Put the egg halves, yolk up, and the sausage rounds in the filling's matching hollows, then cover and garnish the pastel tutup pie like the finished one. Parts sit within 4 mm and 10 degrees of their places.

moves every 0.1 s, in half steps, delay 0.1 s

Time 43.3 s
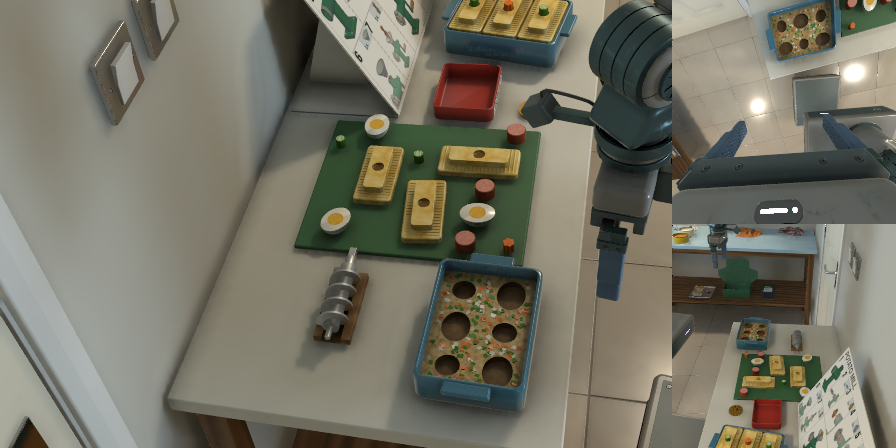C546 R551685403500600500540500592110e626607446

hold
B505500505
B518500516
B530501529
B534501533
B525501523
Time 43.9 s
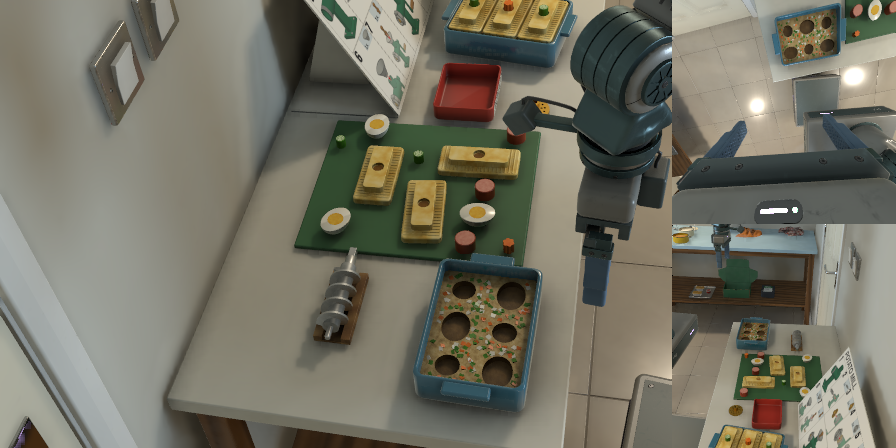C546 R545685401500600500535500594110e621607448

hold
hold
hold
hold
hold
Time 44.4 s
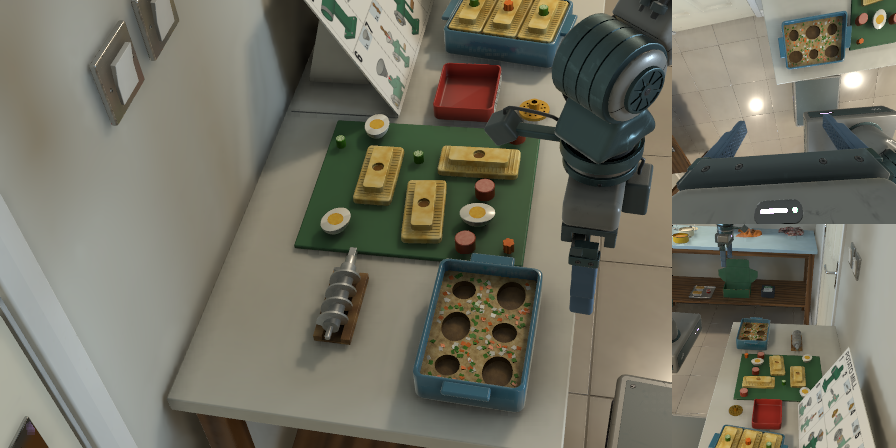C546 R543685400500600500532500595110e615607449

hold
hold
hold
R496514522500498500460
R493530546500498500460
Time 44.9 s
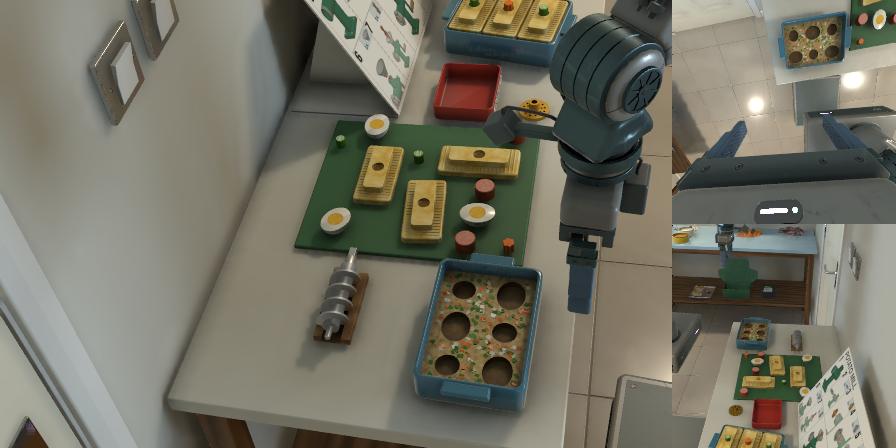C546 R543685401500600500532500595110e615607449

R487546570500498500460
R484554586500496500475
R482560593500494500500
R482562595500494500500
R482562595
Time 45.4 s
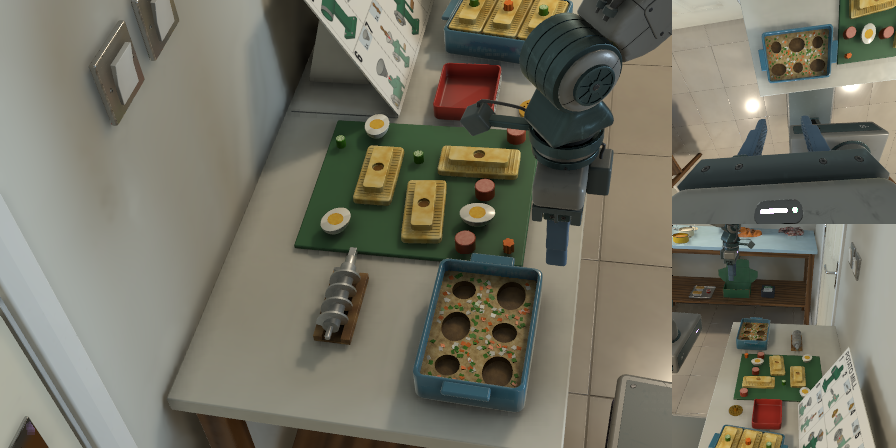C546 R539698421500600500528501596049e616607451

R482560593502496499500
R484560592502494499500
R484562594500494500500
R482560595500496500500
R482560593500496500500
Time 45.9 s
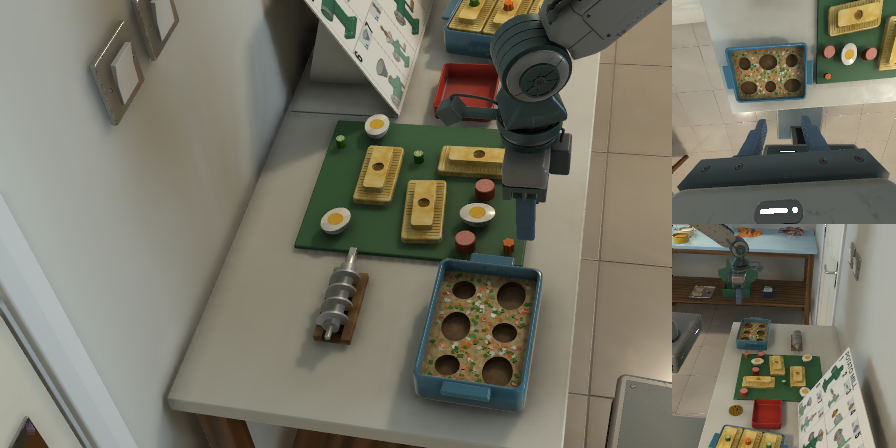C546 R534715446500600500524500597049e609608451

R482560593501494502500
R482562593501494502500
R482562593500496500500
R482562593500496500500
R483566591501496502500
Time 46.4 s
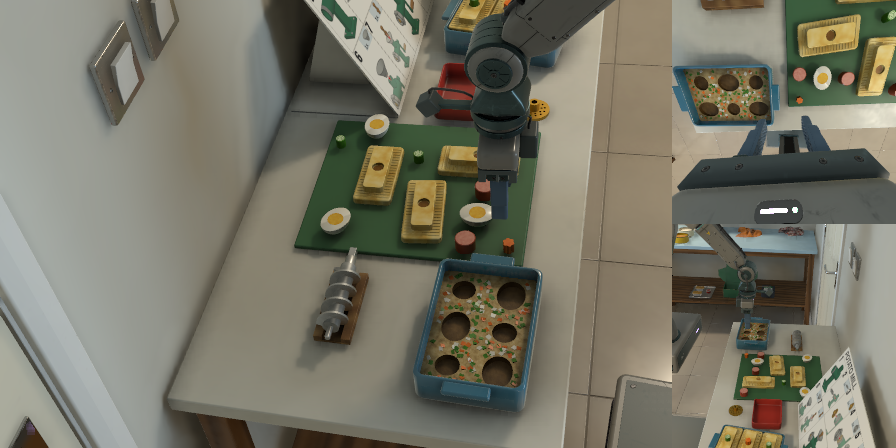C546 R529731470501600499520501598049e593611453

R484570586502494501500
R483576578502494499500
R486580567500496500500
R492570544501498502500
R497554520501498502500
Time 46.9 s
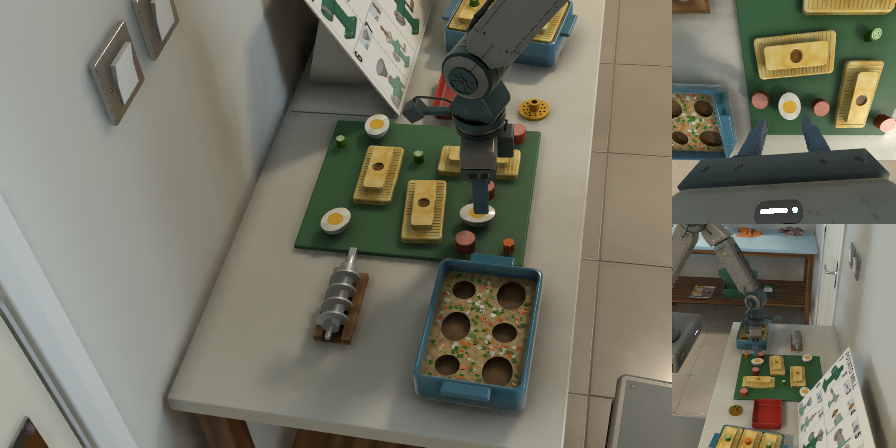C546 R525751491501600500516500599049e572620462

R499530504
hold
R500500500
hold
R498500501
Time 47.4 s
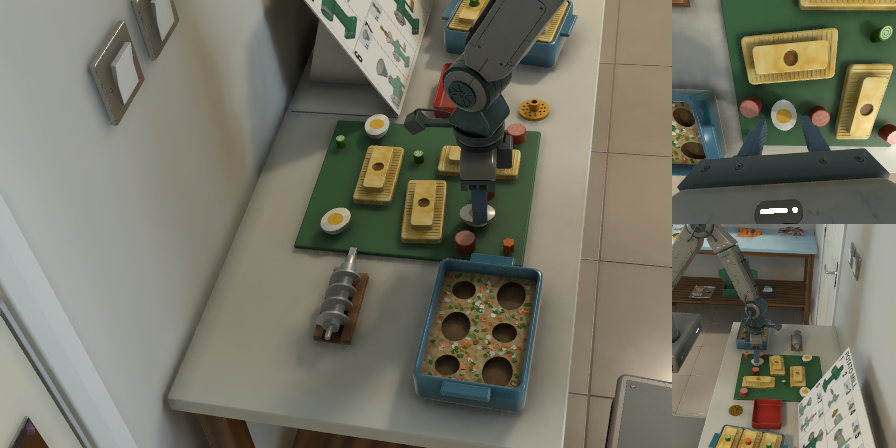C546 R525756492500600500515500599049e567624465

R496510501
R492522502500498500497
R494526502
R496520501500500500497
R500510500
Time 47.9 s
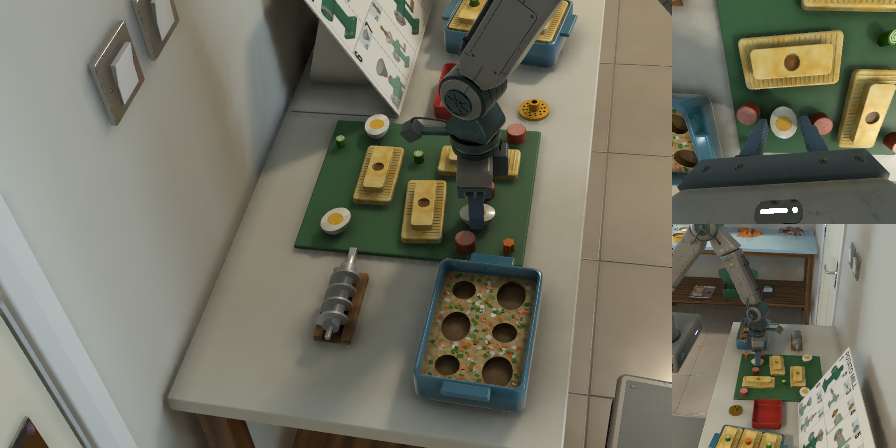C546 R524760492500600500514500599043e564627466

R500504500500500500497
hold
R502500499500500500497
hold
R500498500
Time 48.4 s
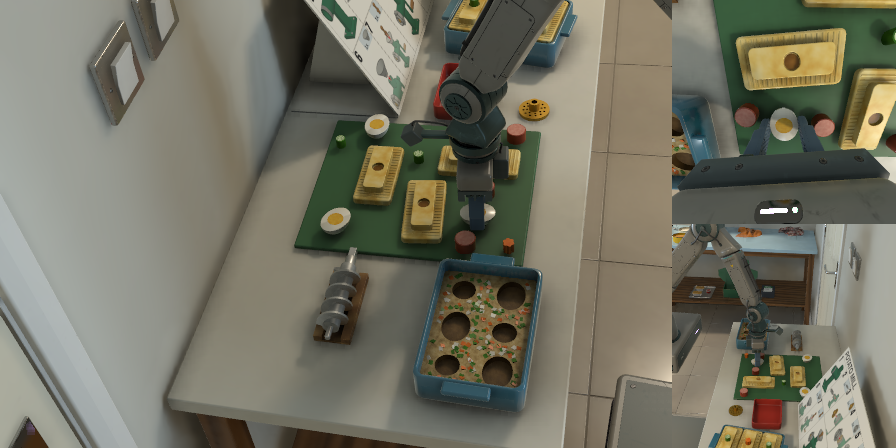C546 R524761492500600500514500599039e563627467

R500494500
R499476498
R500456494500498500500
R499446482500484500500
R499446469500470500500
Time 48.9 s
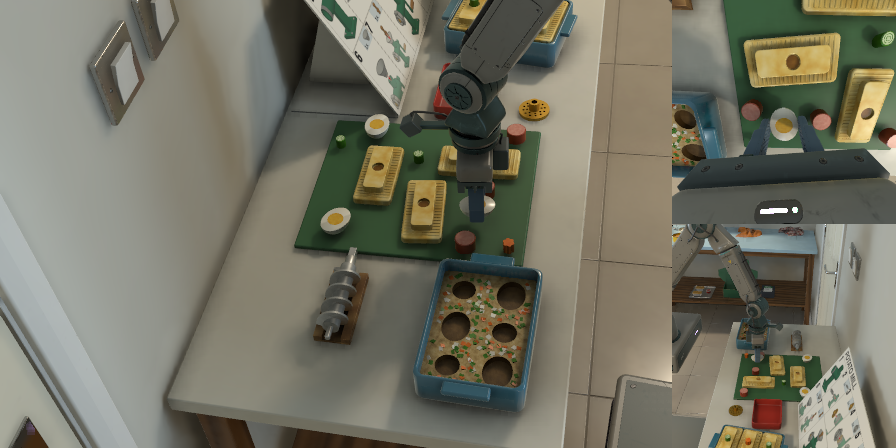C546 R524755491500600500513500599039e566625465

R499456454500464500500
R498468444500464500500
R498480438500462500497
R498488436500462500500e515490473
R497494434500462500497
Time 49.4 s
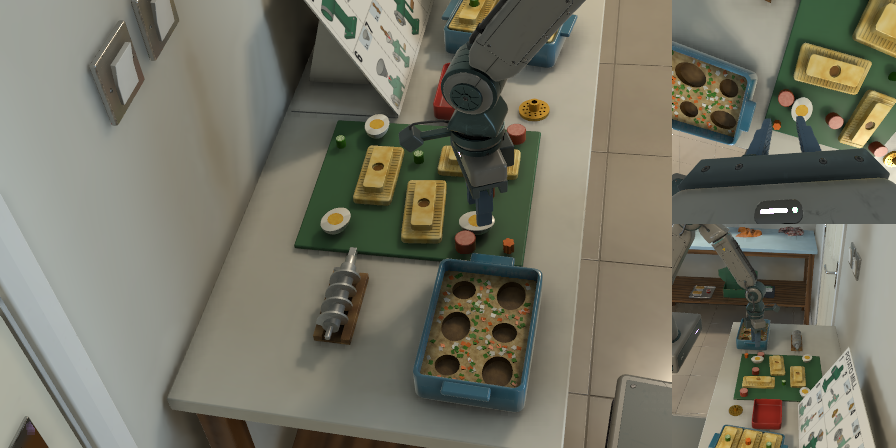C546 R523746478500600500480500598034e575619460

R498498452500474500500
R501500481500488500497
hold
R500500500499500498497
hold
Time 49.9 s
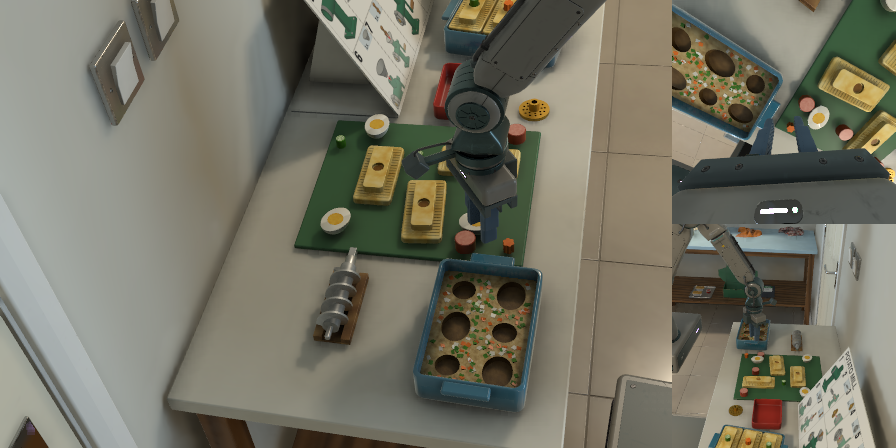C546 R523745470500600500465500594025e577618456

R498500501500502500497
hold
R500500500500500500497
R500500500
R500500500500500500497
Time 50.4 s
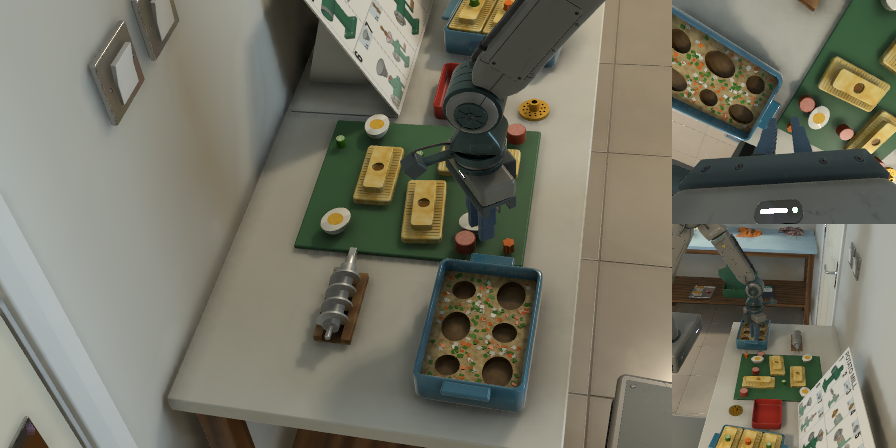C546 R523745470500600500465500594019e577618456

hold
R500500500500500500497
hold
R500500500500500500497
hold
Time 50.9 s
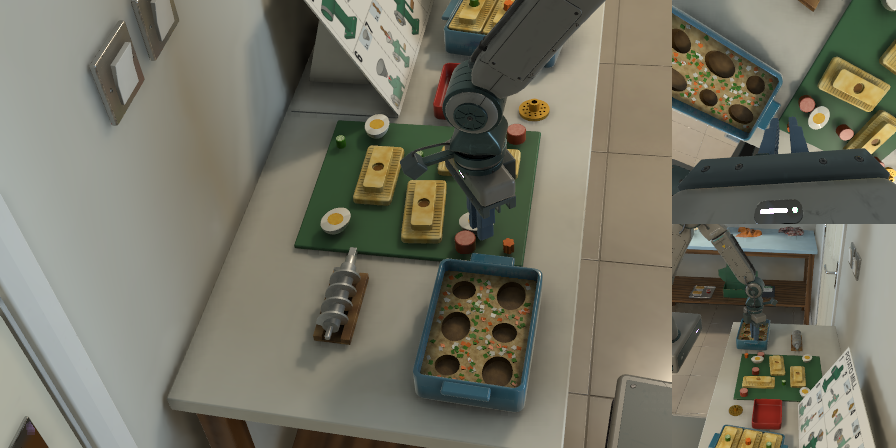C546 R523745470500600500465500594010e577618456

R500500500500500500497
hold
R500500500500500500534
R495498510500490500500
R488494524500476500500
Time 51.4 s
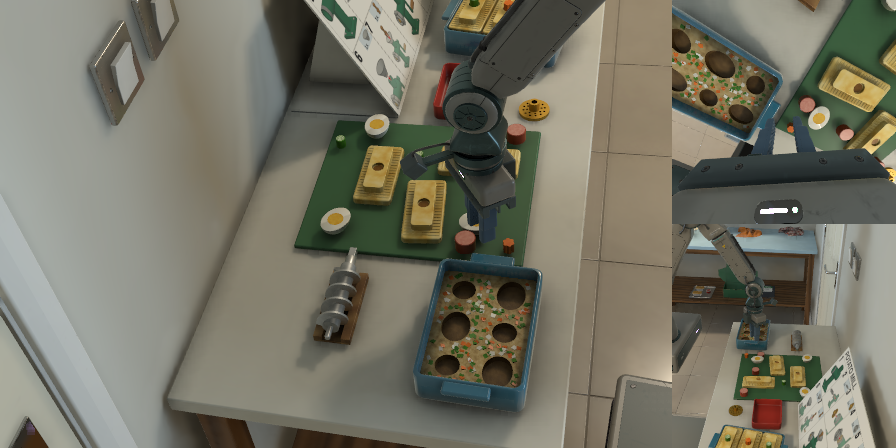C546 R523745470500600500465500594038e576618456

R485496534500466500500
R484502536500462500500
R484514530498462501500
R487524525498462501500
R492534517500462500500
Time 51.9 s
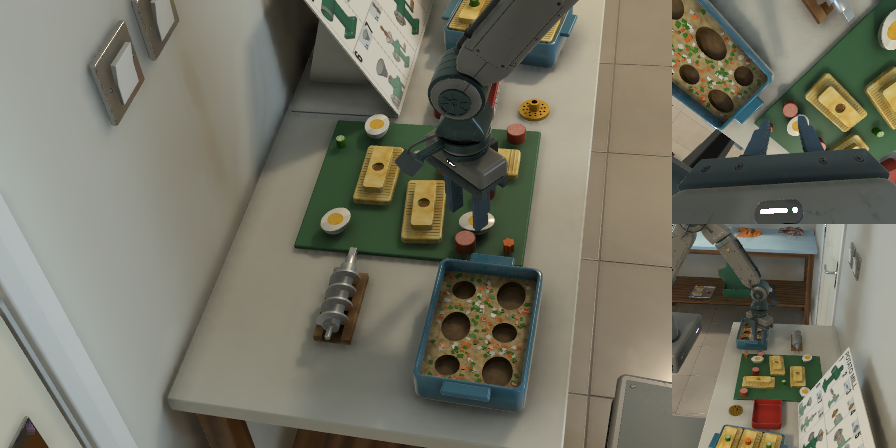C546 R519747478500600500438500578039e574620461

R495538510501462502500
R495538506501470502500
R499536504500478500500
R501526502500488500500
hold
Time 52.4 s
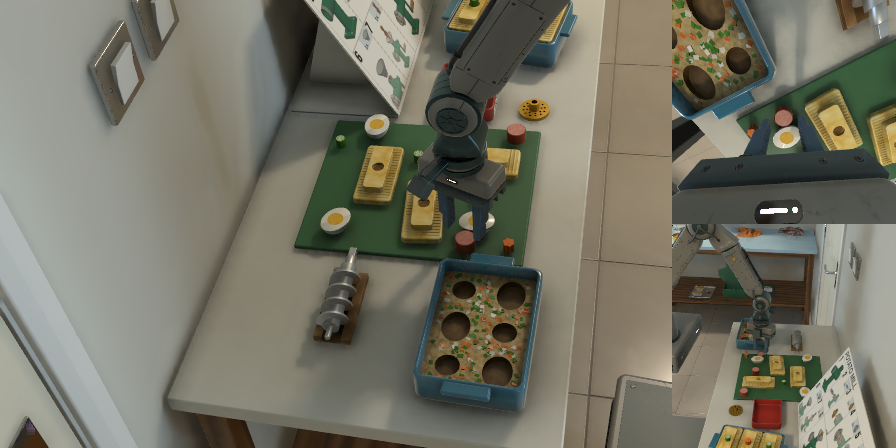C546 R518756480500600500419500558039e567624467

hold
hold
R500510500
R501520498
R501522498
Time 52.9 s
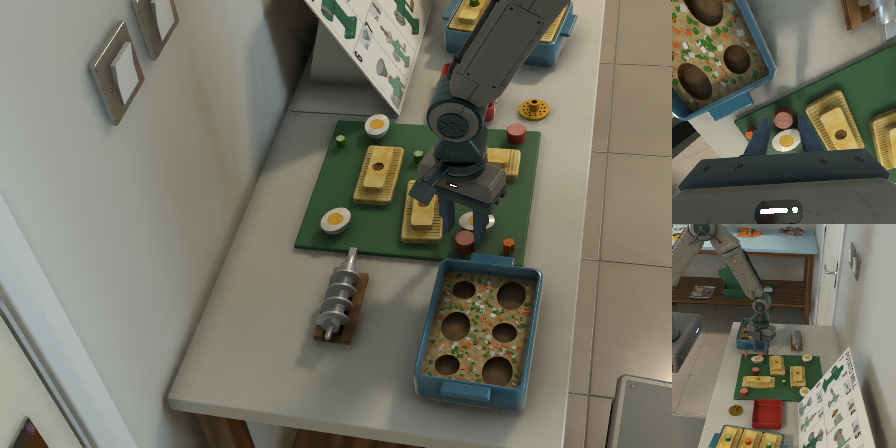C546 R518758480500600500418500558039e566625467

R500516500
hold
R500502500
R500500500
R500500500500498500489
hold
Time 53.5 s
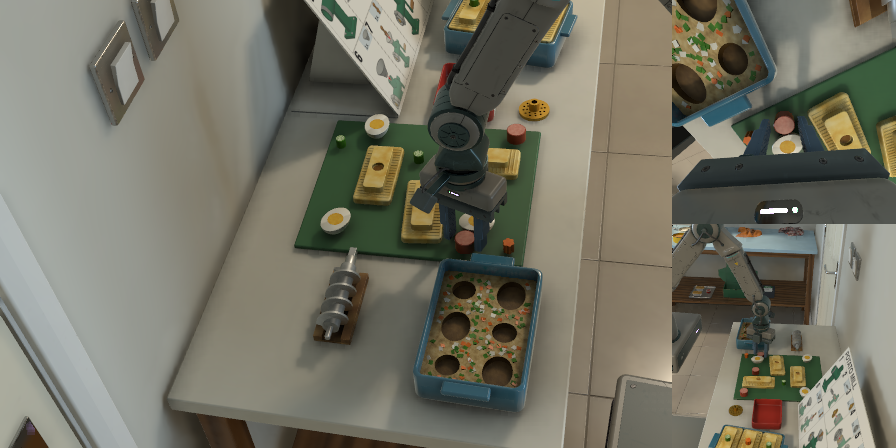C546 R518761480500600500418500558039e564627468

hold
hold
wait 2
R499474498
R500446492
R497426468
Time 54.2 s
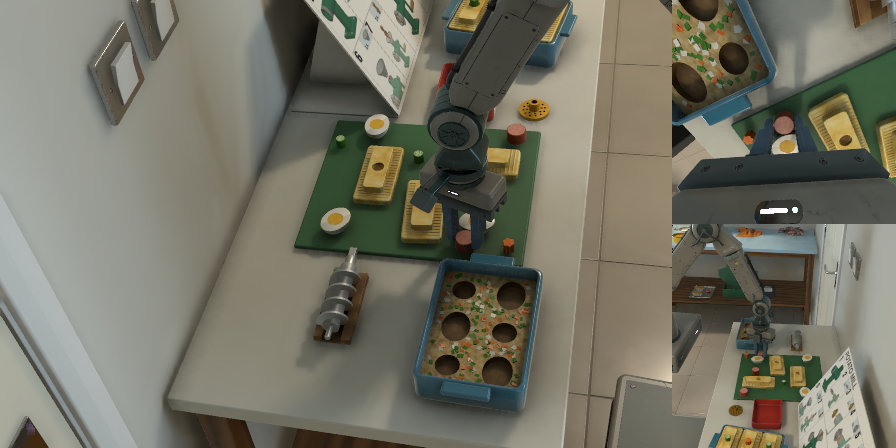C546 R518759480500600500418500557029e565626468

R493428440
R488454412
R488484401
R490506417
R494514443
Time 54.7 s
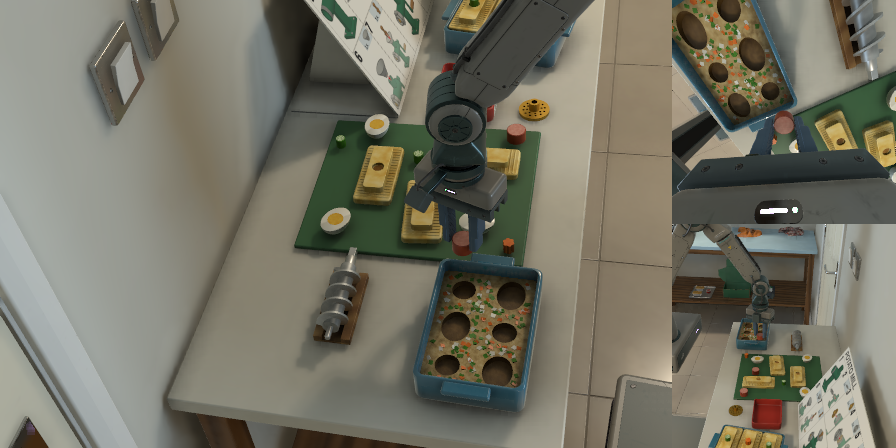C546 R516746463500600500418500557029e573620458

R498512471
R499506490500500500500
hold
hold
hold
hold
